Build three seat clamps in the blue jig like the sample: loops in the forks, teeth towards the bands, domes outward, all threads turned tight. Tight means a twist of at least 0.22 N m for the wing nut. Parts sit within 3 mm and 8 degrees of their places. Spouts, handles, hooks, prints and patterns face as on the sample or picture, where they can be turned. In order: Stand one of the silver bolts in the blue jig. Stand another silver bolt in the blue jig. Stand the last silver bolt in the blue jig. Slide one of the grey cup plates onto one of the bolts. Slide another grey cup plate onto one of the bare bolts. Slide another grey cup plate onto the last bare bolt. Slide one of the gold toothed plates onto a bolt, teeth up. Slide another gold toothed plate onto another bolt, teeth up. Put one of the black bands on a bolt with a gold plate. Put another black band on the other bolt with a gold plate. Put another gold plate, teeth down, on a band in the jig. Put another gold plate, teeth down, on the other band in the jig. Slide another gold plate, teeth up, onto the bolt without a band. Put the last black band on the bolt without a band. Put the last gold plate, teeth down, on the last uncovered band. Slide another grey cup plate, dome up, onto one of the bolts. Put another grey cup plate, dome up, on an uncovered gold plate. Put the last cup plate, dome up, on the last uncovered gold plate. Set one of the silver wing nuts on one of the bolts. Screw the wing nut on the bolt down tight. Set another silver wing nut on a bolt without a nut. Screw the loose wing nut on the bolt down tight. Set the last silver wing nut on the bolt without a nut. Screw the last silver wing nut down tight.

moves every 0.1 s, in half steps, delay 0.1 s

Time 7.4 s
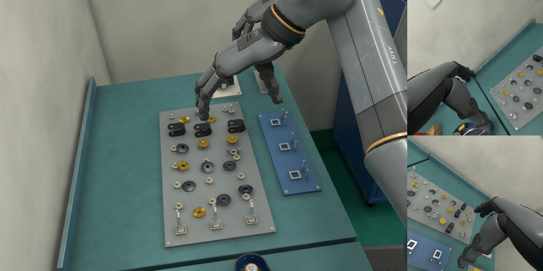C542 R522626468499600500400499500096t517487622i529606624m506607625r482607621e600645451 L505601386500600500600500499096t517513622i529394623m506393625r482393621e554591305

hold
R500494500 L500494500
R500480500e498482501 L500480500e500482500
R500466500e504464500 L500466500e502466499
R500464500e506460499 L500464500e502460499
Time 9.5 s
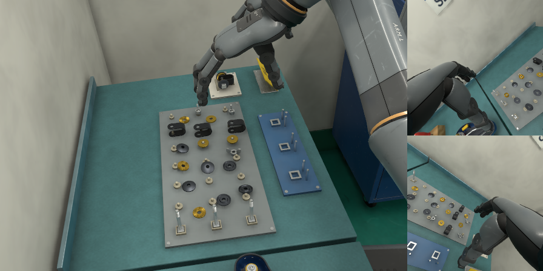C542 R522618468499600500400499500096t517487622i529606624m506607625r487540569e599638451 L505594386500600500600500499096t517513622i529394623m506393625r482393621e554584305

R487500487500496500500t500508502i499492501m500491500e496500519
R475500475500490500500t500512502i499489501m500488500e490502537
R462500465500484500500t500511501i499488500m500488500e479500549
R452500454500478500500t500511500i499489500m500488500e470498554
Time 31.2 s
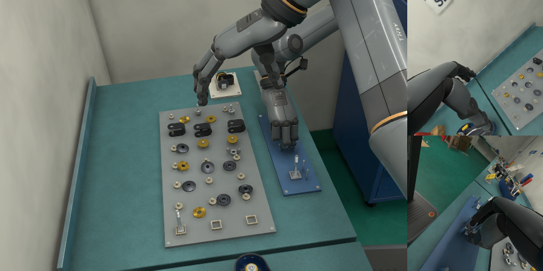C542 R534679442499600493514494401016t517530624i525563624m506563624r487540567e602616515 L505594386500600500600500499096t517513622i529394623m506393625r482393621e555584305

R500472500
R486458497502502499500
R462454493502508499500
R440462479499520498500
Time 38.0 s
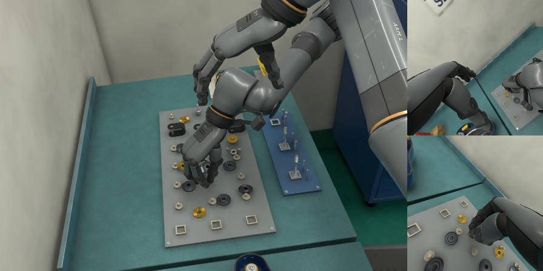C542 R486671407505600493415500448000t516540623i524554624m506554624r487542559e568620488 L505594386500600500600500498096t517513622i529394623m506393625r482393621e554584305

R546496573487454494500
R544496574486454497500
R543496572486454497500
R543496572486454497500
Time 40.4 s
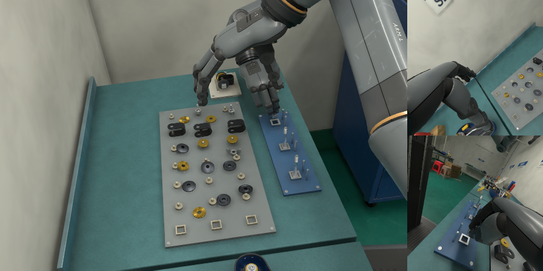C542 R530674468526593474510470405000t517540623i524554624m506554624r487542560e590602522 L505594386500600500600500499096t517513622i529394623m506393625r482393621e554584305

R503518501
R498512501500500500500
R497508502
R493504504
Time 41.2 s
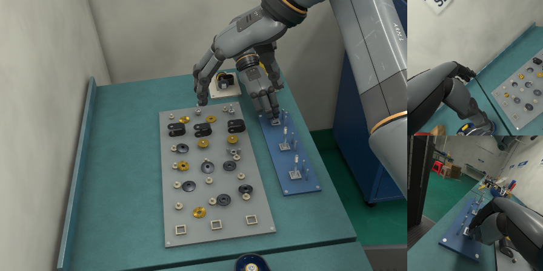C542 R528678469525593473510470405000t517540623i524554624m506554624r487542560e589603521 L505594386500600500600500499096t517513622i529394623m506393625r482393621e554584305

R508500495514502519500
R508500495514500519500
R508502495513500518500
R507504493513500518500
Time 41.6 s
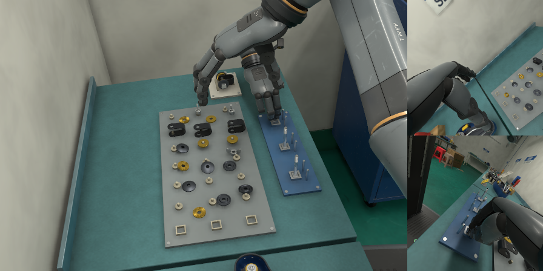C542 R529678468512598483513482402000t517540623i524555624m506554624r487542560e594599525 L506594386500600500600500499096t517513622i529394623m506393625r482393621e554584305

R509504492514500519500
R510502494513500518500
R507500496509500511500
hold
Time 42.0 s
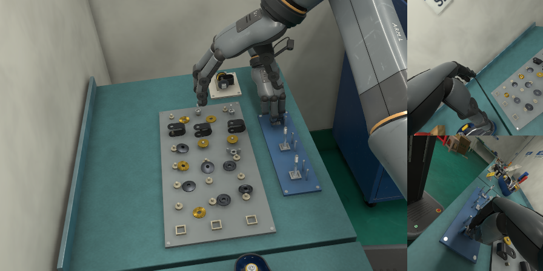C542 R531679467500600493514493401000t517540623i524555624m506554624r487542560e598596528 L505594386500600500600500499096t517513622i529394623m506393625r482393621e554584305

hold
hold
Rt500502499i500498500m500499500r500499501
Rt500496500i500504500m500505500r500499503
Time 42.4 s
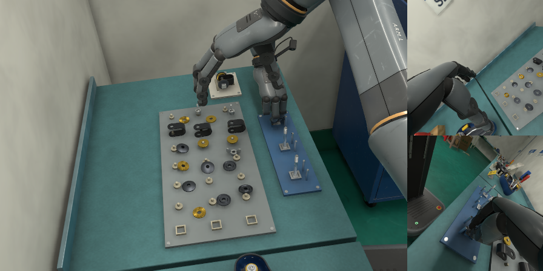C542 R531679467499600494514494401000t517540623i524555624m506554624r487542560e598596528 L505594386500600500600500499096t517513622i529394623m506393625r482393621e554584305

Rt500489500i501511500m500511500r500499505
Rt500487500i501512500m500512500r500499505
Rt500490501
hold
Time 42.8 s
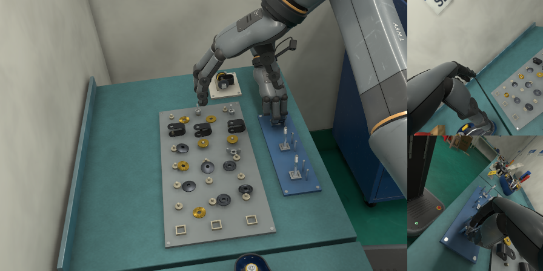C542 R531679467499600494514494401020t517529623i525565624m506565624r487540566e598596528 L505594386500600500600500499096t517513622i529394623m506393625r482393621e554584305

Rt500498500
hold
hold
hold
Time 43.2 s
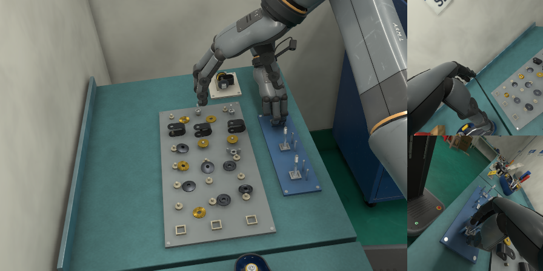C542 R531679467499600494514494401025t517526623i525567625m506567624r487540566e598596528 L505594386500600500600500499096t517513622i529394623m506393625r482393621e554584305

R500490500
R500472500
R500450500
R502434499
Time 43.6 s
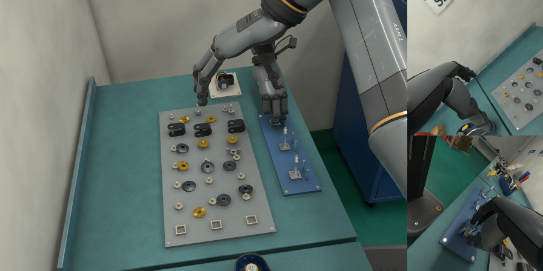C542 R531675467499600494514494401025t517526623i525567625m506567624r487540566e598593529 L505594386500600500600500499096t517513622i529394623m506393625r482393621e554584305

R502432499
R502444499500500500500
R500464500
R500484500
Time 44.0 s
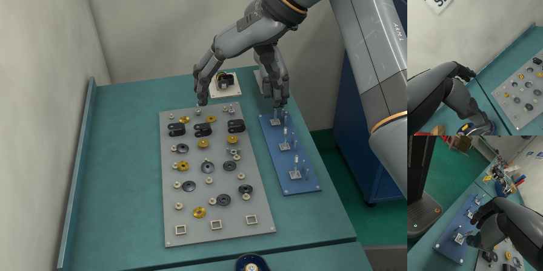C542 R531662467499600494514495401025t517526623i525567625m506567624r487540566e600586532 L506594386500600500600500499096t517513622i529394623m506393625r482393621e554584305

hold
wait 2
Rt500499501i500502501
Rt500491502i501511502m500493496
Rt500478502i502524502m500479478
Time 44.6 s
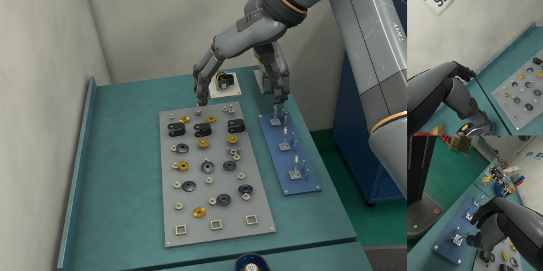C542 R531661467499600494514494401027t517525624i526569625m506567624r487540566e600586532 L505594386500600500600500499096t517513622i529394623m506393625r482393621e554584305

Rt500468499i503531499m500478463
Rt500471497i502525497m500488461
Rm500497479
Rm500498491
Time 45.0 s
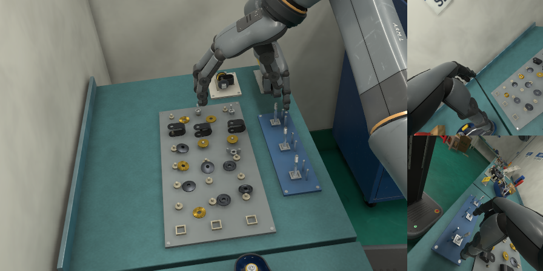C542 R531661467499600494514494401066t517491623i529603625m506544582r487540566e600586532 L505594386500600500600500499096t517513622i529394623m506393625r482393621e554584305

Rm500500495
hold
R493502493t500509502i499495501
R481506474500502500500t500514502i499489501e479514492
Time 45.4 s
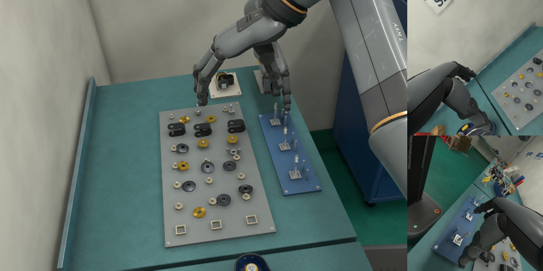C542 R531661467499600494514494401070t517488622i529603624m506544575r487540566e599587531 L505594386500600500600500499096t517513622i529394623m506393625r482393621e554584305

R466510450500504500500t500513502i499490500
R451516429503504501500i499493499
R441518414503506501500t500504500i499493492
R437518407502508499500t500499499i499489487
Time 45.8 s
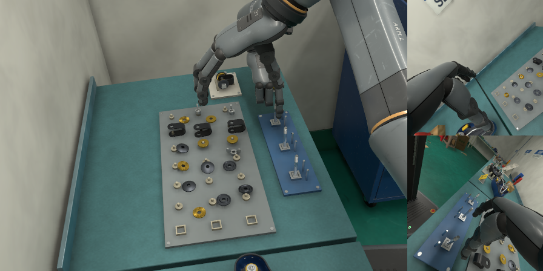C542 R523664455499600495511495401048t517503626i528590625m506544575r487540566e588596525 L506594386500600500600500499096t517513622i529394623m506393625r482393621e554584305

R437520407500510500500t500487497i499489485
R437520407501510502500t500496500i500496497
R437520407503512501500t500507500i500501504m500499498r500500499
R436520406503512501500t500506500i500497497m500499500r500500501
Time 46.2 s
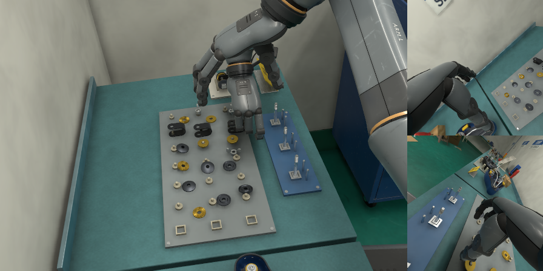C542 R509668435500600496504496400048t517497624i527579613m506544575r487540566e574606511 L505594386500600500600500499096t517513622i529394623m506393625r482393621e554584305

R436520406501510502500t500506496i500498494r500500501
R436520406501510502500t500508490i500499495m500500501
R438520409501510502500t500512485i500499499
R439518411501508502500t500510488
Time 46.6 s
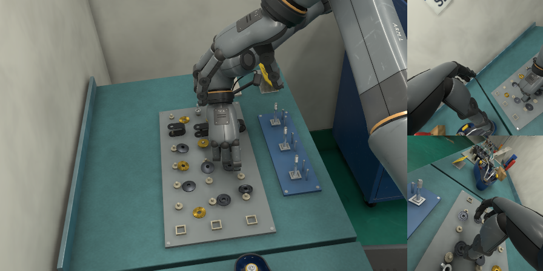C542 R495672415500600498497498400034t517509617i527577609m506543575r487540567e560610493 L505594386500600500600500499096t517513622i529394623m506393625r482393621e554584305

R448516424501506502500t500499502i500496499m500500499r500500499
R461512445t500497501i500499500m500501500
R475508468501504502500t500499499
R490504488t501503497i500498500m500500499
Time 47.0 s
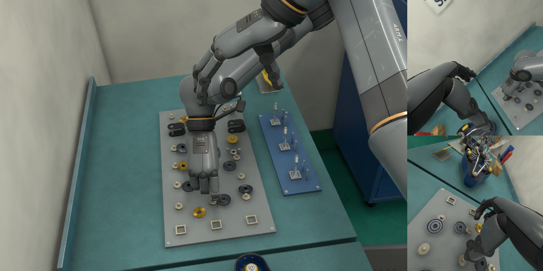C542 R486676401500600499494499400030t517513613i526574609m506544575r487540566e553610478 L505594386500600500600500499096t517513622i529394623m506393625r482393621e554584305

Rt501504498i500497499m500500497r500500497
Rt500503497i500501500m500499500r500500501
Rt499500498m500500501
R507504500498498501500t500499500i500500501m500500501r500500501
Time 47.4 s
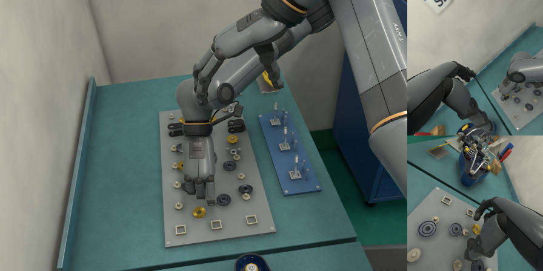C542 R485676400500600499492499400025t518517609i526573609m506544574r487540566e553610478 L506594386500600500600500499096t517513622i529394623m506393625r482393621e554584305

R521514499498496501500t500501499i500501500m500500501r500500501
R531526500500496500500
R532534499500494500500
R526534500
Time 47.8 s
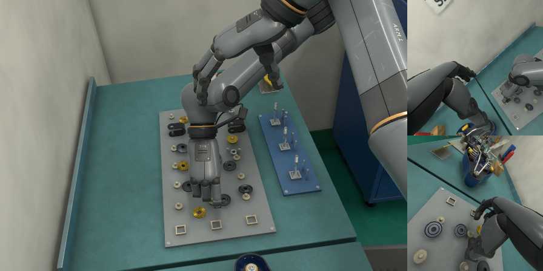C542 R489680400499600499495499400025t517517608i527575609m506543575r487540567e556613479 L505594386500600500600500499096t517513622i529394623m506393625r482393621e554584305

R513530499
R503520501
R500510500r500500499
R500502500500498500500
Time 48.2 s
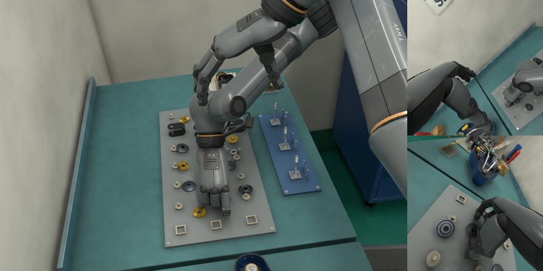C542 R492685400499600499496498400025t517518608i527575609m506543575r487540567e557614478 L505594386500600500600500499096t517513622i529394623m506393625r482393621e554584305

hold
hold
Rt500505500i500495500
hold
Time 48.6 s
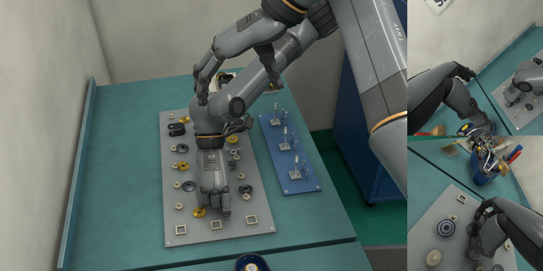C542 R492685400499600498497498400023t517519608i526574609m506543575r487540566e557614478 L505594386500600500600500499096t517513622i529394623m506393625r482393621e554584305

Ri500495500
Rt500502500i500495500
Rt500502500i500495500
Rt500502500i500495500
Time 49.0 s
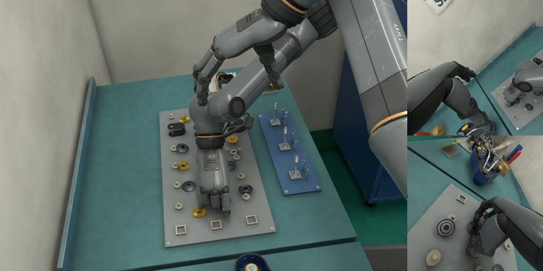C542 R492685400499600498497498400016t517523608i526567609m506543575r487540566e557614478 L505594386500600500600500499096t517513622i529394623m506393625r482393621e554584305

Rt500499500i500499500
Rt500502499i500498499m500500498r500500498
Rm500500497r500500497
Rt501505499i500496499m500500497r500500497
Rm500500497r500500497
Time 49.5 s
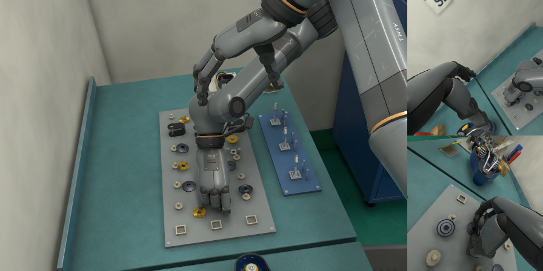C542 R492685400499600499497499400015t517524607i526567609m506544573r487540564e557614478 L505594386500600500600500499096t517513622i529394623m506393625r482393621e554584305

Ri500495498m500500497r500500497
Rm500500497r500500497
R500494500t500503499m500500497r500500497
R500480500
